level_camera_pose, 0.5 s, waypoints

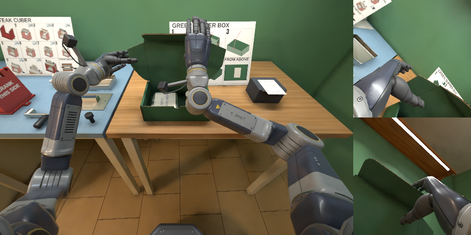R 46 151 526, 0 7 100, 0 -100 7, 95, tips 15 -8 124, 20 101 126, 4 103 125, -13 101 121, -28 101 103. L -186 218 555, 85 5 53, 53 -9 -84, 96, tips 15 8 124, 21 -103 125, 4 -102 125, -12 -102 122, -28 -100 105. Base. Head 0 45. Camera 1270, 0 71 70, 100 0 0
R511538381500507600500400507095t500500500i500500500m500500500r500500500l500500500 L453555389585505553553491416096t500500500i500500500m500500500r500500500l500500500 B500500500 E500500

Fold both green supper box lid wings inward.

R541538382499508600500400508095i501501500r500502500 L454555389585505553553491416096l500498500 B500499500
